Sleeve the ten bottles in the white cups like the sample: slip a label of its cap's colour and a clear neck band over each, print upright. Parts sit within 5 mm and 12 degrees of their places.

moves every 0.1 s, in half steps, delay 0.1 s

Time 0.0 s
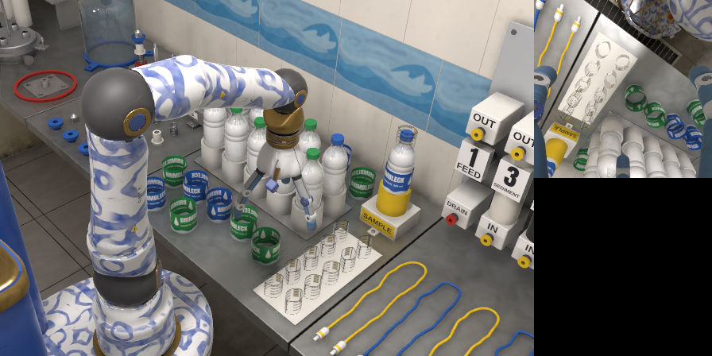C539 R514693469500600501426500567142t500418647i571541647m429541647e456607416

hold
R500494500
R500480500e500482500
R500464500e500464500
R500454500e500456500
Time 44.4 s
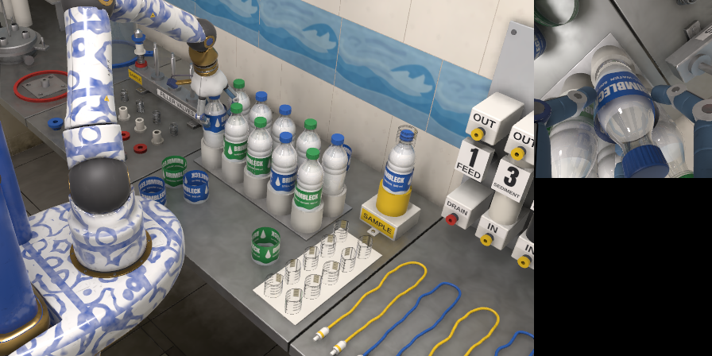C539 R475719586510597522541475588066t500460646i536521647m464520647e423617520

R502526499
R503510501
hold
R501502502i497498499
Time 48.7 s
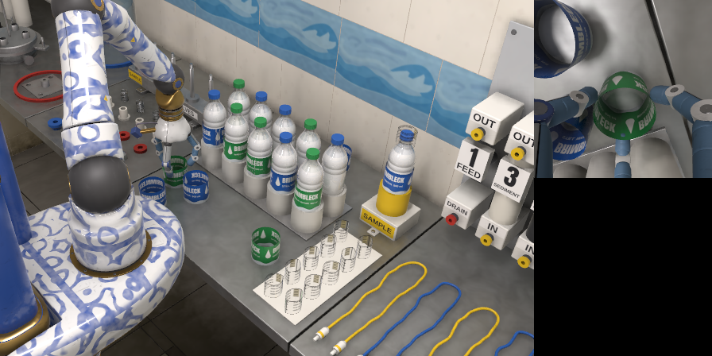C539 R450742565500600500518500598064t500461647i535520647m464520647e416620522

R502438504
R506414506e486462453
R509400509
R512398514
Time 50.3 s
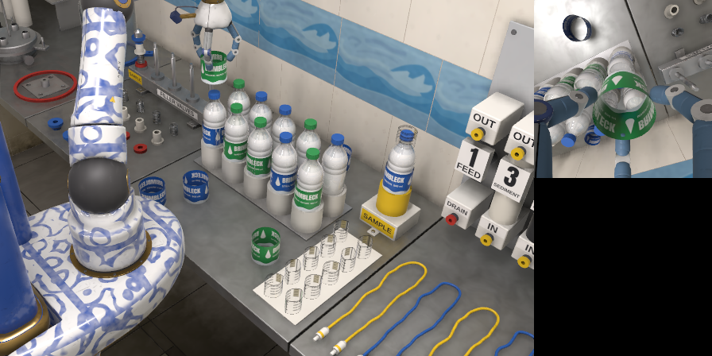C539 R479677592500600499518501598064t500461647i535520647m464520647e438623527

R560548550
R541562535503500501500e528546528
R525564521
R513552511
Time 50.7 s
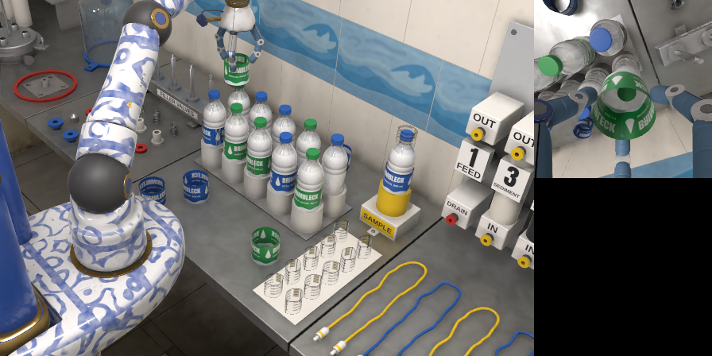C539 R490687600500600499518501598064t500461647i535520647m464520647e447635534

R505532504
R501514502
hold
hold
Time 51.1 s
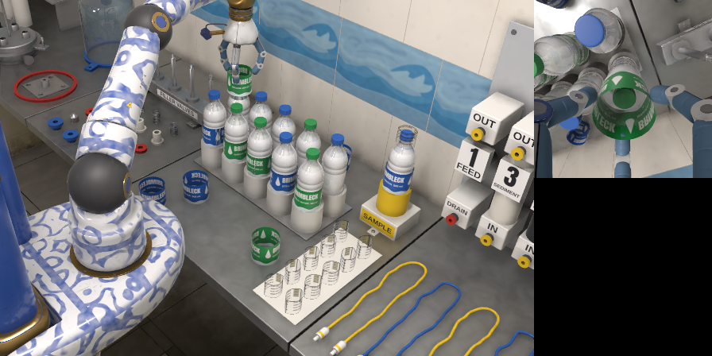C539 R491693601500600500518500598064t500461647i535520647m464520647e447635534

R501520502
R500542500
R500564500
R501580502
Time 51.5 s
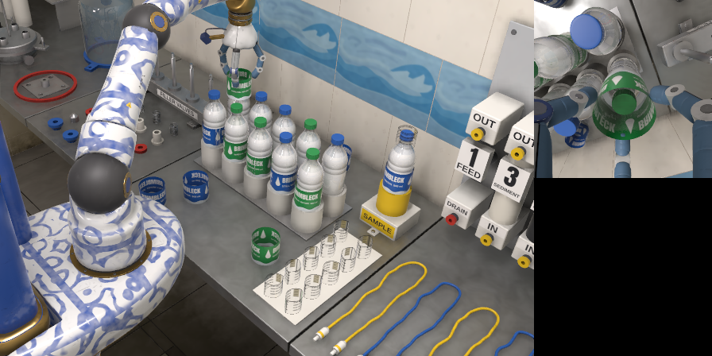C539 R490699601500600500518500598064t500461647i535520647m464520647e445636535

R501586502
R501588502e485522515
R503574501
R503556501
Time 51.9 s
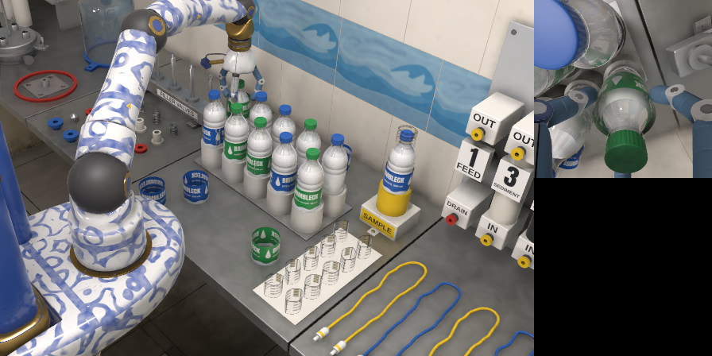C539 R490717601500600500518500598064t500461647i535520647m464520647e443641538

R501528502
hold
R503502501
hold
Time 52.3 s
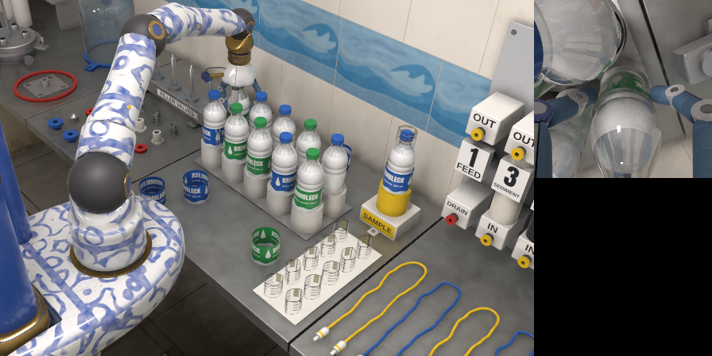C539 R490722601500600500518500598064t500461647i535520647m464520647e443642538

Rt500502500i498499500m502499500
R501500502t500501500i499500500m501500500
R501498502t500499500i501500500m499500500
R502492504t500498500i501500500m499501500
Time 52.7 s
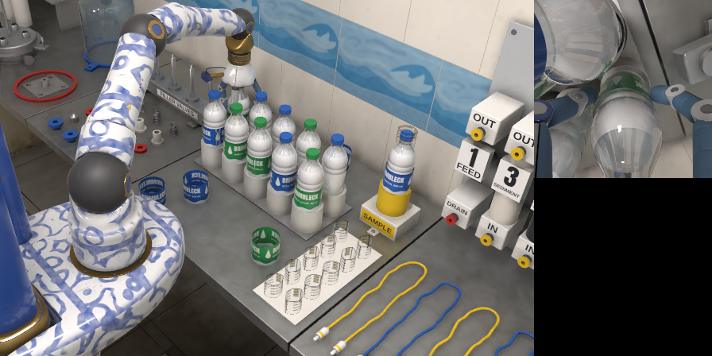C539 R490722601500600500518500598065t500461647i536521647m464521647e443642538

R502482504t500498500i502501500m498501500
R503460501t500497500i502501500m498501500
R502438499t500494500i505503500m495503500
R499418489500496500500t500491500i506504500m494504500
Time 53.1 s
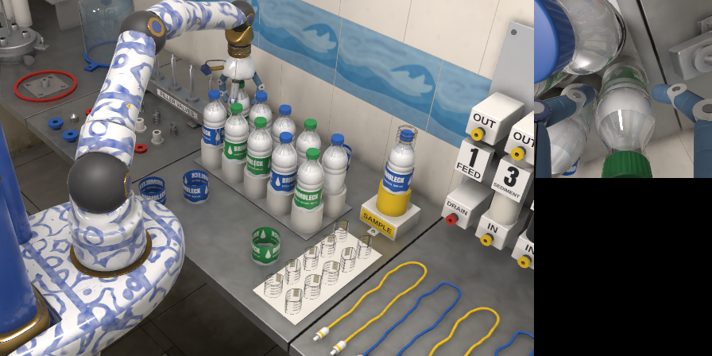C539 R490713601500600500518500598072t500457647i538522647m461522647e443639537

R492412477498492501500
R477420456498488501500e461432460
R460434437498486501500e441420445
R443460426498486501500e436418434
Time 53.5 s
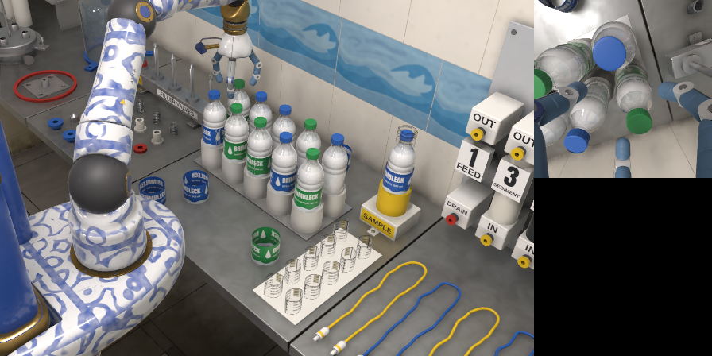C539 R485695591500600501510499600084t500450647i543525647m457525647e436625528

R436486421498486501500
R430512419497484499500
R429530422497484499500
R428542425498484501500
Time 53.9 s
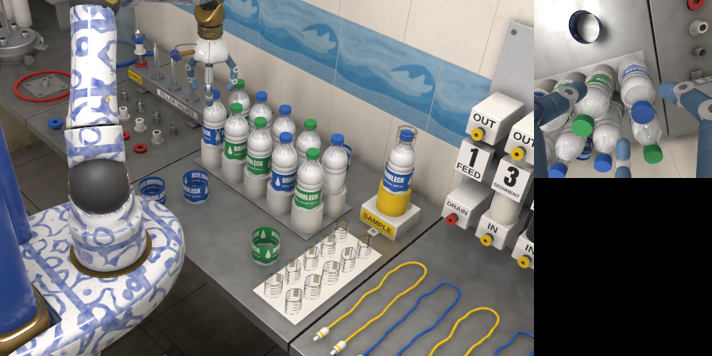C539 R470696574500600501499499600084t500450647i543525647m457525647e425610512

R431548426498486501500e468462435
R436554430497486499500
R435560433497484499500
R439564435498486501500
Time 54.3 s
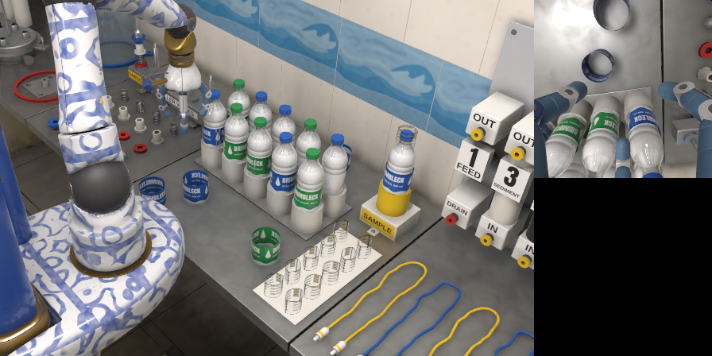C539 R455708559500600501487499599084t500450647i543525647m457525647e420603500

R442568438498486501500
R445576443498484501500
R450580449498486501500
R462580459498492501500e482514521
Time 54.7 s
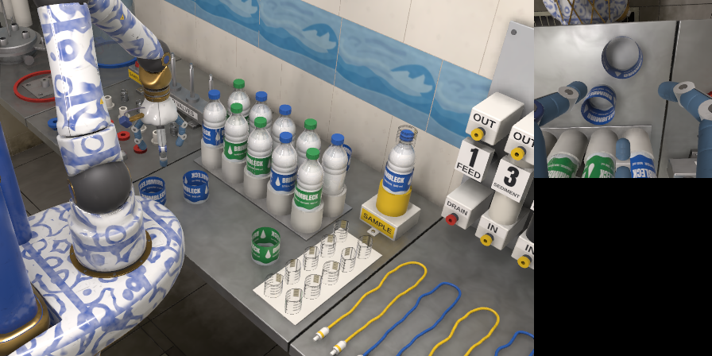C539 R443724546500600500477500597084t500450647i543525647m457525647e418602498

R476574472498496501500e486520533
R487560484e493518533
R496542493501500502500e500514525
R499522498
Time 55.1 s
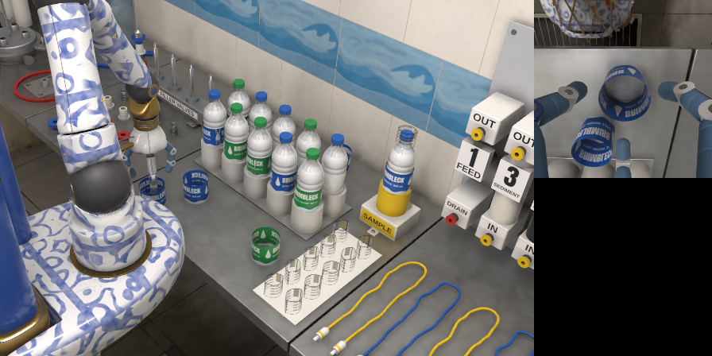C539 R439737542500600500475500597084t500450647i543525647m457525647e416607505

hold
hold
R501512502t500503500i498499500m502498500
R502522504t500505500i496497500m504497500
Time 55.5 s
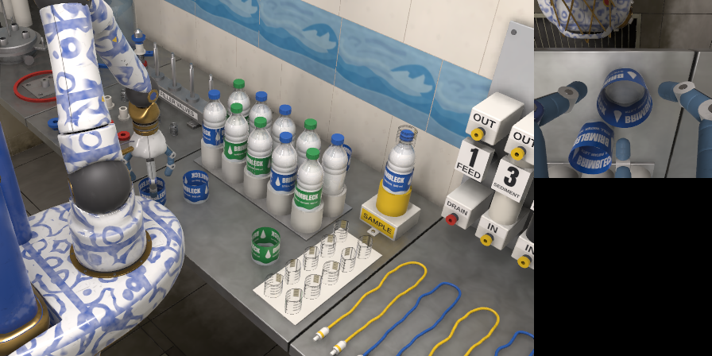C539 R438739541500600500475500597083t500450647i543525647m457525647e416607506

R504524503t500505500
R503520501t500505500i496497500m504498500
R500514500t500505500i495498500m504498500
R501506502t500505500i495498500m505498500
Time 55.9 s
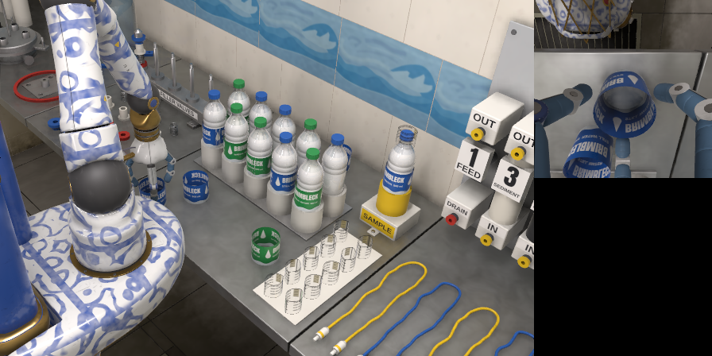C539 R438743542500600500475500597071t500457647i538522647m462522647e417610510

Rt500505500i495497500m504498500
Rt500506500i495497500m504497500
Rt500501500i499499500m501499500
R501496502t500502499i496498499m503498499
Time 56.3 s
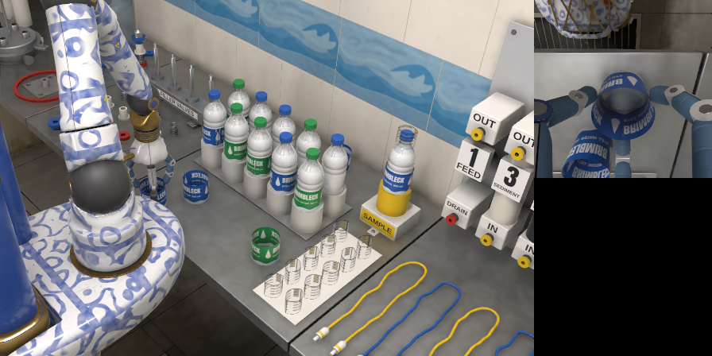C539 R439743542500600500475500597064t500461647i535520647m464521647e417610510

R504476503
R506454503t500503499i497498499
R515432512
R531416524
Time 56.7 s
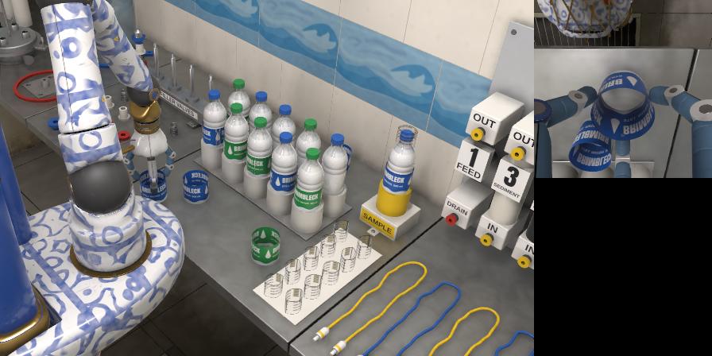C539 R440733543500600500475500597064t500461647i534520647m464520646e417605502

R543412534
R550416539e513484468
R555420543e511490483
R558422546e514494493
